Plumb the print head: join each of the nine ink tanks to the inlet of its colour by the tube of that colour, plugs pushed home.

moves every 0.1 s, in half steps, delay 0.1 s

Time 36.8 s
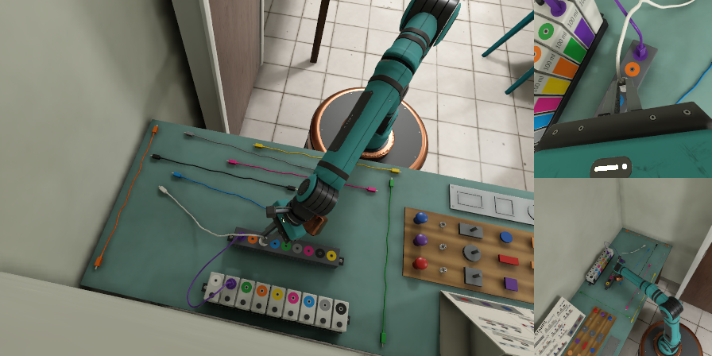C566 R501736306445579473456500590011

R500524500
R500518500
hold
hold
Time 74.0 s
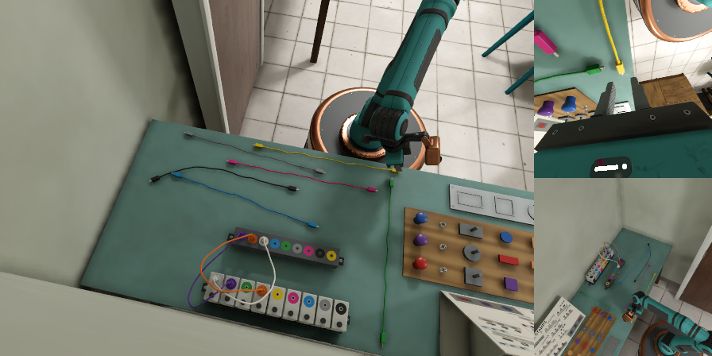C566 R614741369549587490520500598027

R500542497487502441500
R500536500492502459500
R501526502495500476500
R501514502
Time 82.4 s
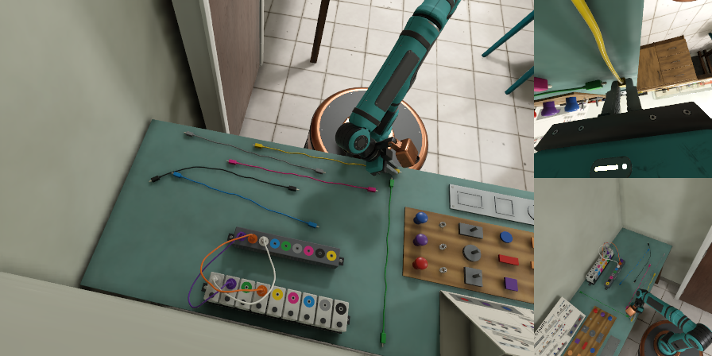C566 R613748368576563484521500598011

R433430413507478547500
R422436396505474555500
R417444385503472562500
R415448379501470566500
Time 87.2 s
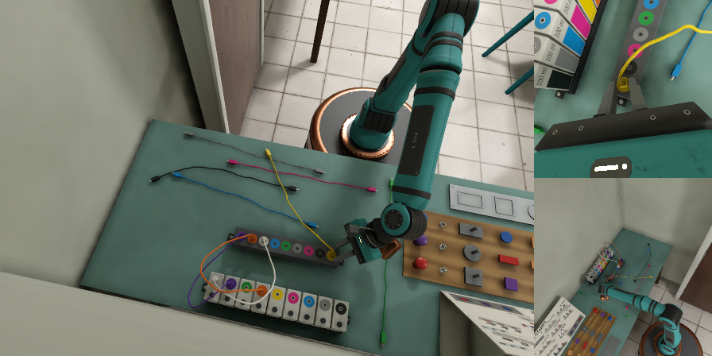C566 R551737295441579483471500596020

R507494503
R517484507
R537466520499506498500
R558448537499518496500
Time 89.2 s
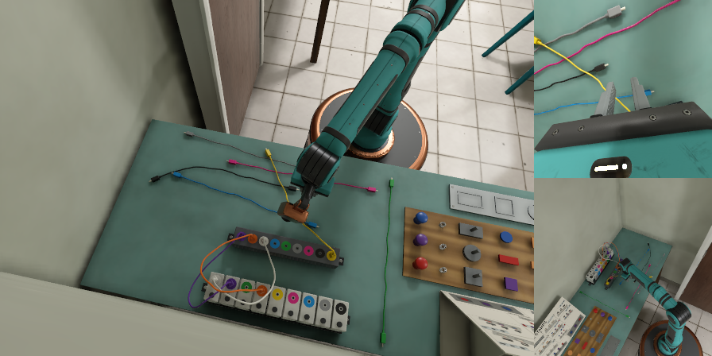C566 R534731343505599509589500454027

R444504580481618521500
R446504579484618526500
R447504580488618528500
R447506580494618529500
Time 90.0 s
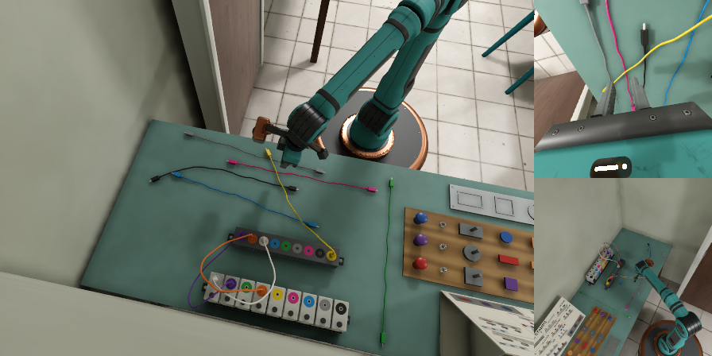C566 R516733370480598506470500405027

R446510576518614524500
R448518572522608521500
R459526559521590515500
R473528541517562510500
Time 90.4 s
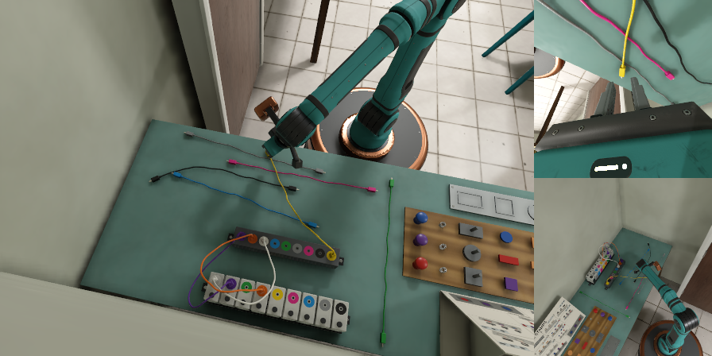C566 R507736382479593529418500443027

R485522523511534505500
R495512511
R498504504
hold
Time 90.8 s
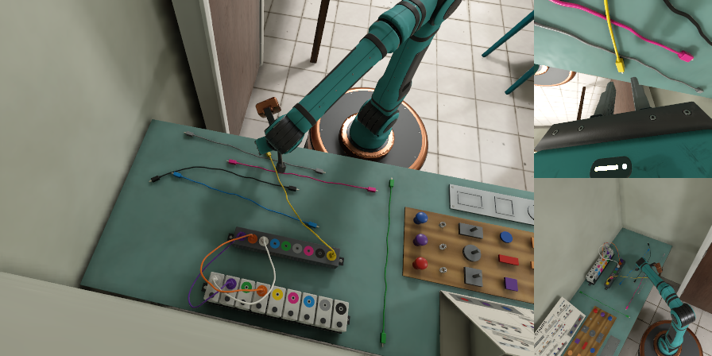C566 R505740386484591539408500461027

R501498502501500502500
hold
hold
R502500499507500503500
R502506499515500507500
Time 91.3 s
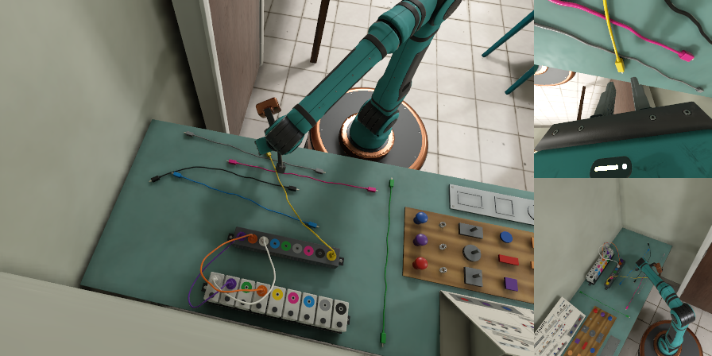C566 R505740386483590539408500461027

R503518498535502514500
R504528499551502523500
R503536498558502525500
R503538498554502523500
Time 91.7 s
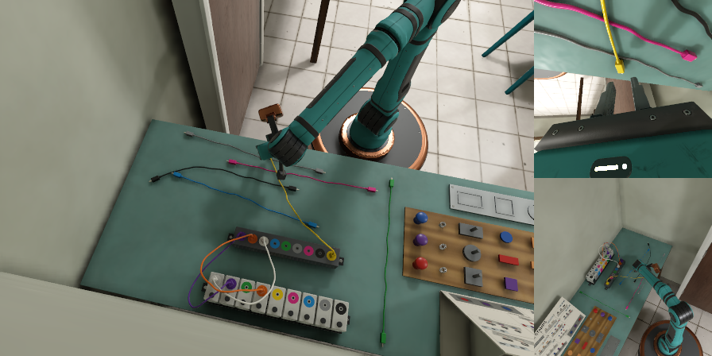C566 R505742386478582553407500462027

R502532499539500516500
R503524500
R501514502
R502506503503500500472
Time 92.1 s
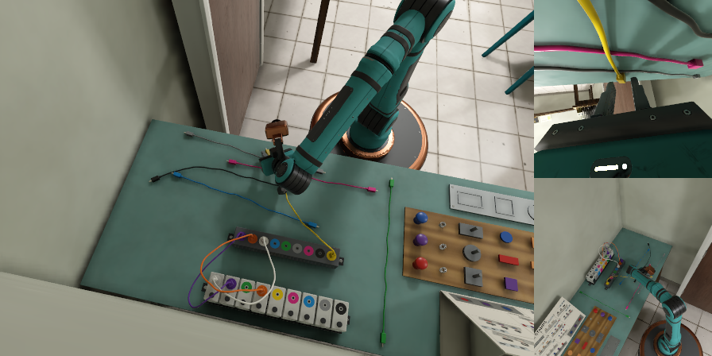C566 R505748386471564571407500463027

hold
hold
hold
hold
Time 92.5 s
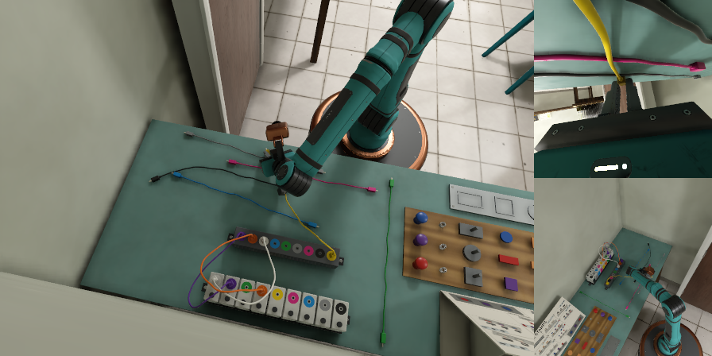C566 R505749386471562573407500463011

hold
hold
hold
R502498499
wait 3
R505480489494502499500
R507460473490504497500
R509430437477510492500
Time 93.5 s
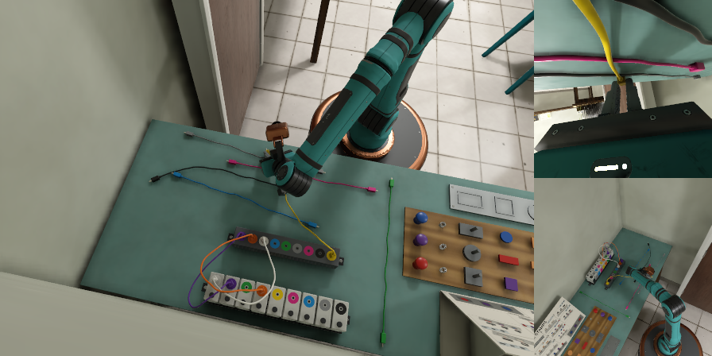C566 R505749385471563572407500463011

R512412403463516487500
R512406373451520483500
R514412355443524482500
R513418347438524483500
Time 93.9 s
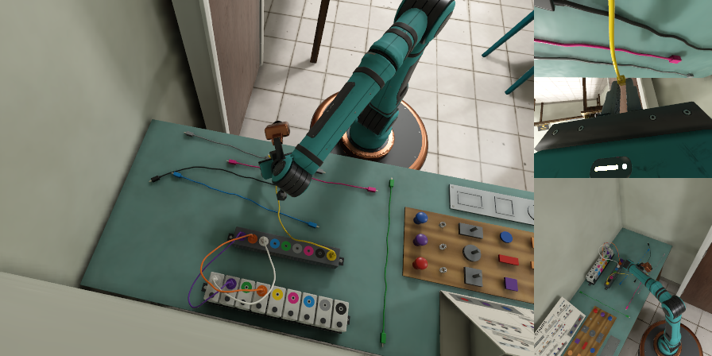C566 R506737372480576562405499470011

R513420343435526485500
R513420343433526486500
R513420343433526489500
R513422343433526492500
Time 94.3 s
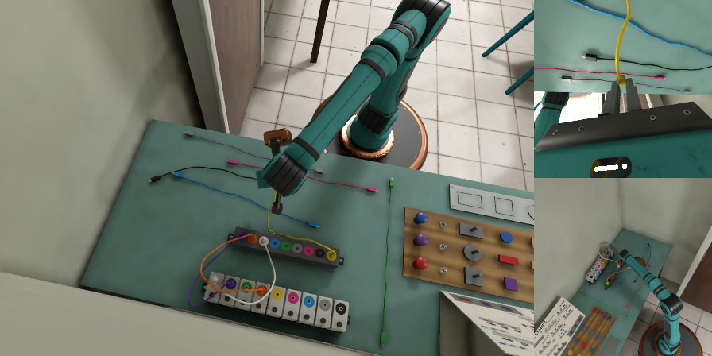C566 R508723346494594534401499484011

R514422342432526495500
R516422343432526497500
R516422343430526499500
R513422343432526502500
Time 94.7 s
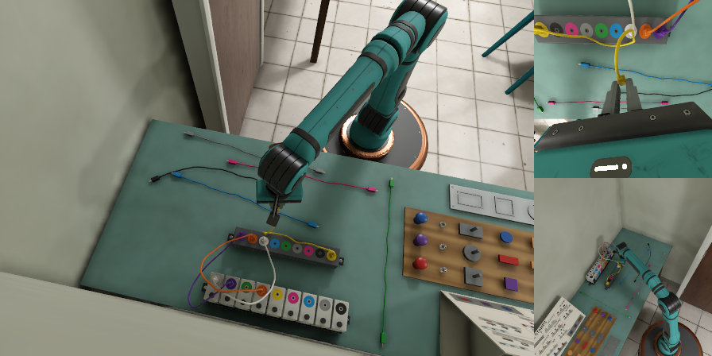C566 R510711320499600497400499499011

R513424343432526505500
R512442341434526508500
R509470345439524507500
R503518364451518508500
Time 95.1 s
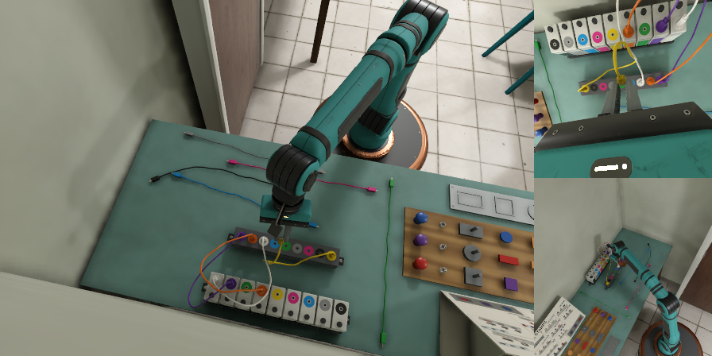C566 R511700297495594466401499513011

R497564386465512506500
R493604419
R492618441
R494600467
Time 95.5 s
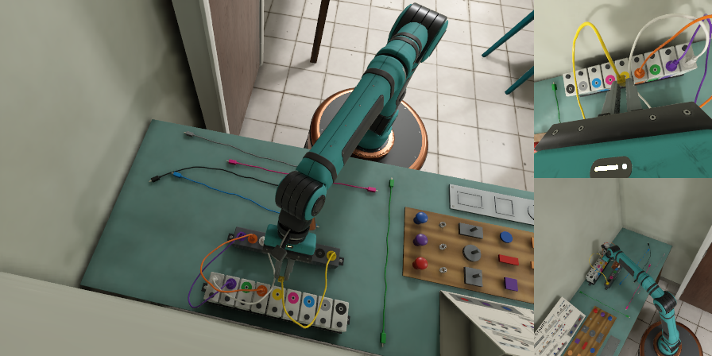C566 R511706273487581443403500523011

R497564482498502501500
R499532496
hold
R501506502
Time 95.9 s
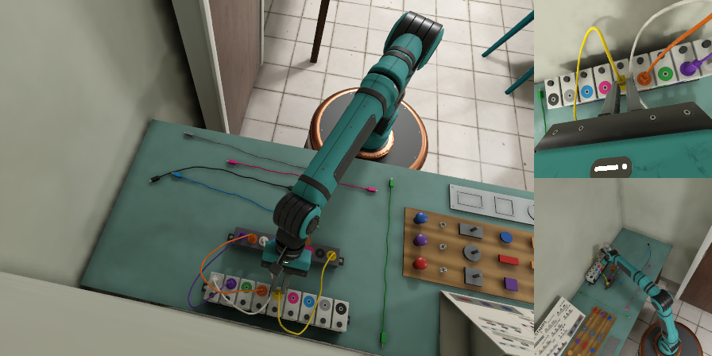C566 R510720268486580442403500524011

hold
hold
hold
hold
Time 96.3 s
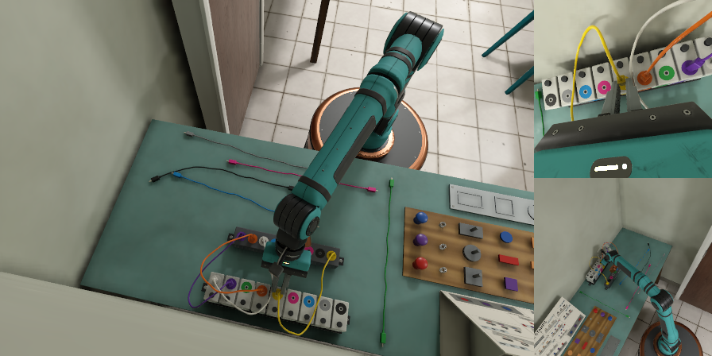C566 R510721268485580442403500524011

R501502502
R500508500497500500500
R500514500
R500516500
R501516502
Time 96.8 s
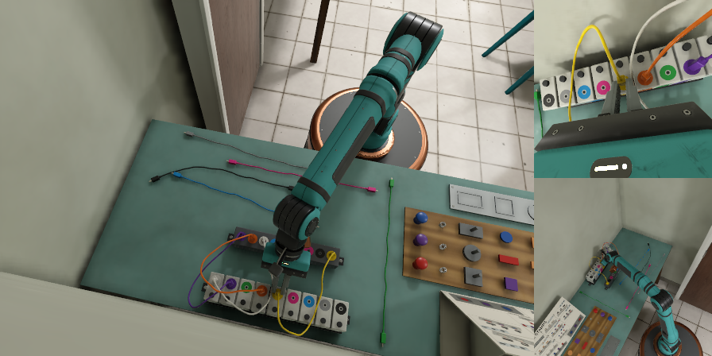C566 R510722268486579441403500524011

R501520502
R501522502
R501522502
hold
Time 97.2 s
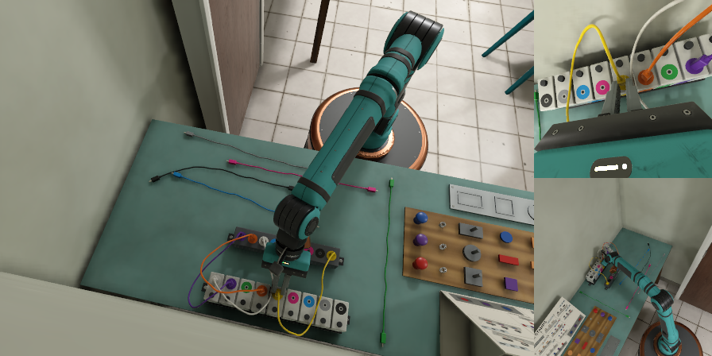C566 R510724268485578440403500524011

hold
hold
R500502503
R500494503
hold
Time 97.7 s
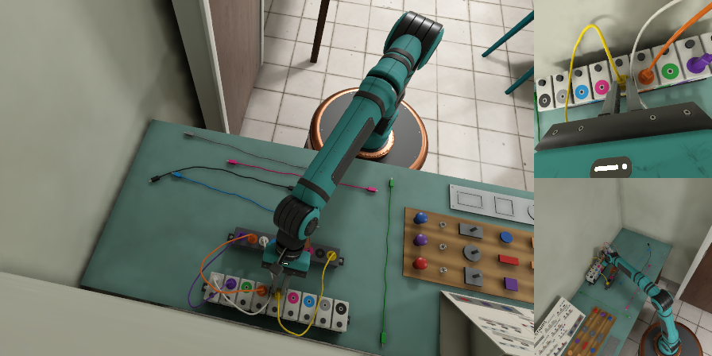C566 R510725268485578440403500524011

hold
R501494502
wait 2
R500494503498500501510
R500494503498500501509
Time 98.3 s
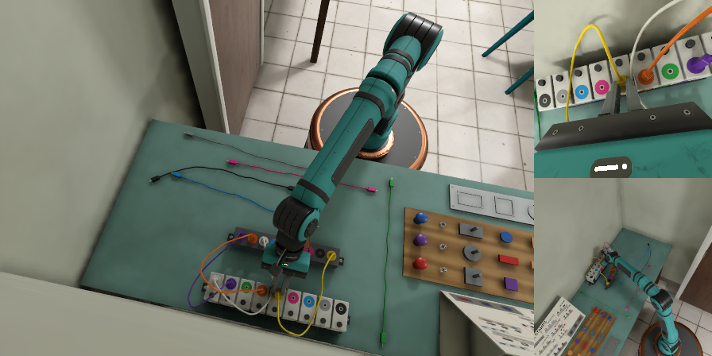C566 R510725268486579441403500524011

hold
hold
R501494502
R502486503
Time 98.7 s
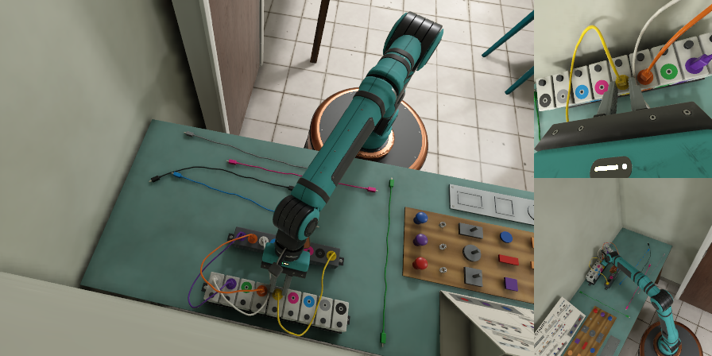C566 R510724268485579441403500524020

R504462509
R506430518
R507398527
R508374531
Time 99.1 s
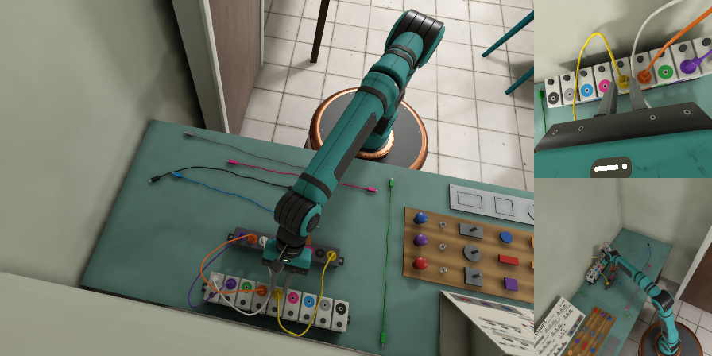C566 R511717270485579440403500524020

R511372536502492499500
R516384540504482499500
R527420545510458500505
R542462551516432501500
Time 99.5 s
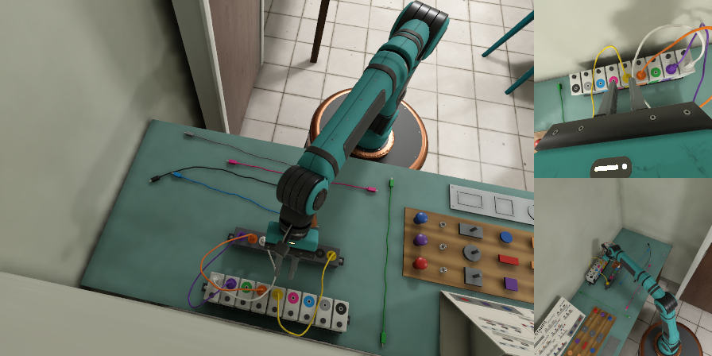C566 R513698275489580441402500518020

R555496559521406502507
R563520563522390504500
R567530565525384507500
R570536566523380511500
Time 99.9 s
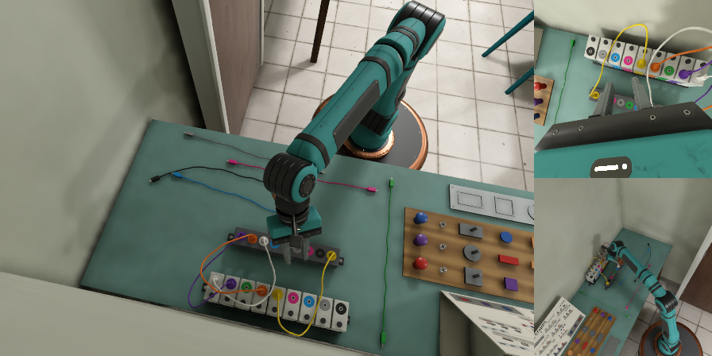C566 R521697285516586452406499467031

R570536566522380516500
R571536567518380519500
R571534567516380523500
R571536567512380523500
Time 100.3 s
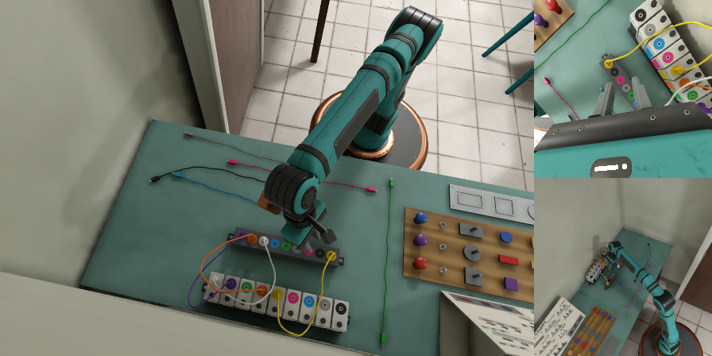C566 R532703295530593480448499415031

R570536566507380527500
R568536567501380526500
R568534567497380527500
R568534567491382526500
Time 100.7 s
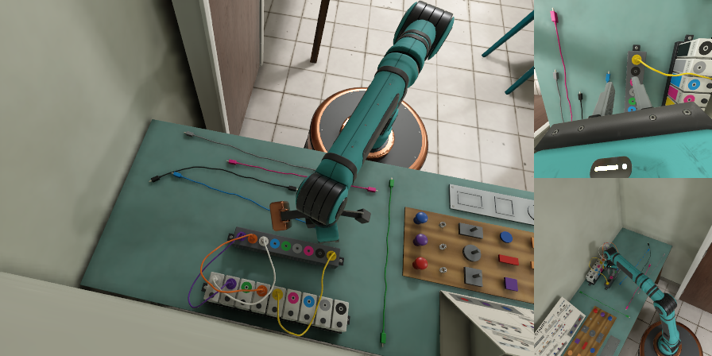C566 R544709306522598502514499401031

R568534567488382524500
R566534568484382522500
R565534567481382518500
R565534567477382516500
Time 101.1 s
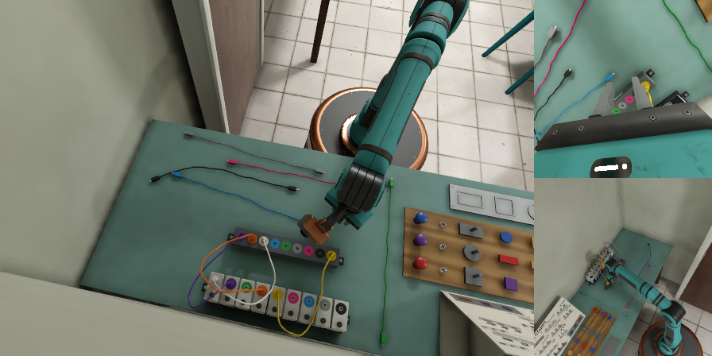C566 R555715317505600504574499433031

R567534565475382510500
R568534567472382505500
R568534567473382500500
R565534567472382495500
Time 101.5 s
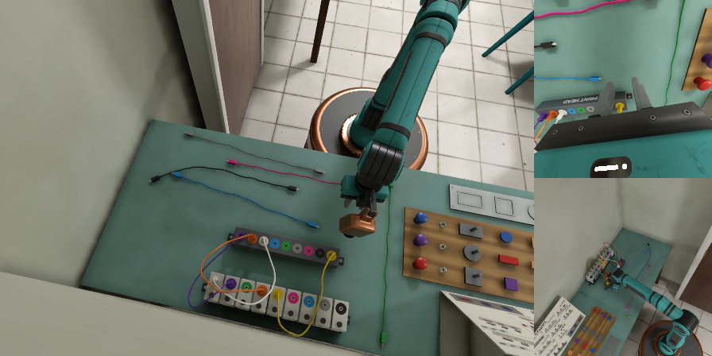C566 R566721327500600491600500495031

R565534567474382491500
R565534567475382486500
R567534565478384484500
R567534565482382478500
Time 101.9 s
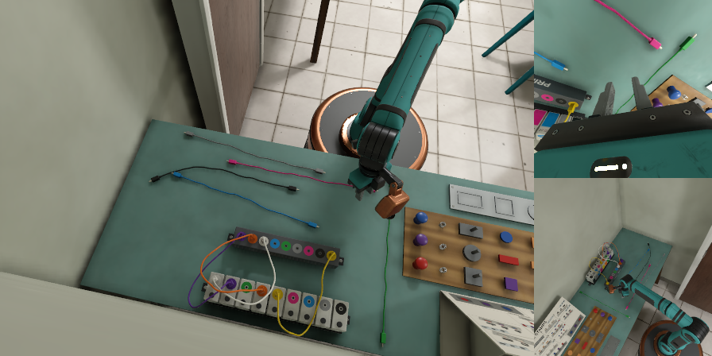C566 R577728338514597481580500560031

R566538564485386476500
R560546560490394475500
R549548548495414479500
R535544534498440484500
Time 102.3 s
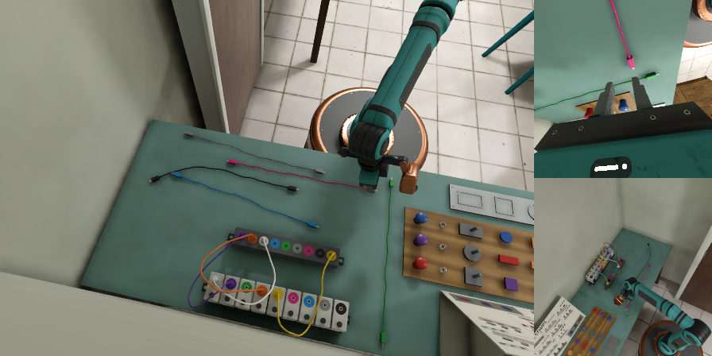C566 R588735348536593489528500596031

R518530519500466490500
R510516510501484494500
R504504505
hold
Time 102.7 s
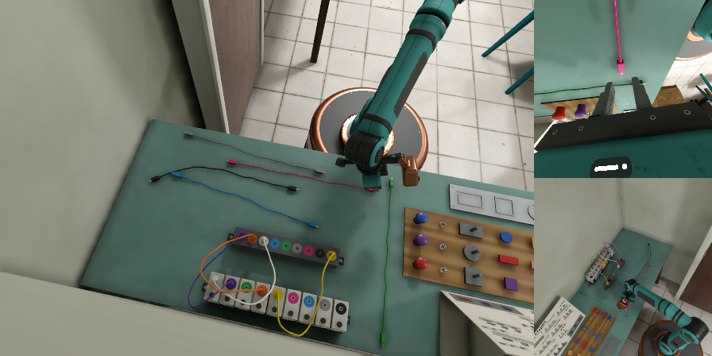C566 R592740351542591497507500600031

hold
hold
hold
R501502502500500493500
R501506502498500484500
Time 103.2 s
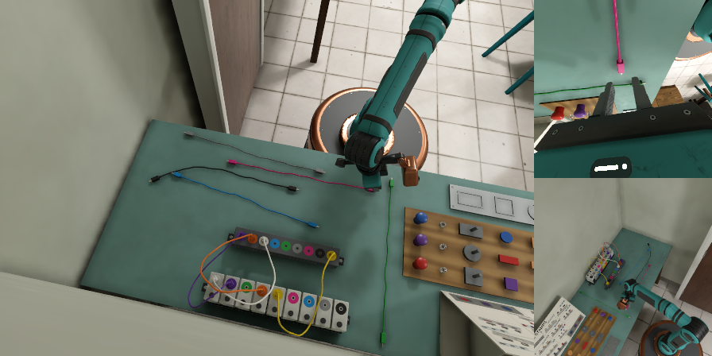C566 R592740351542591497507500600031

R500520500498502462500
R498530501498502442500
R497540500497502434500
R497540500494502437500
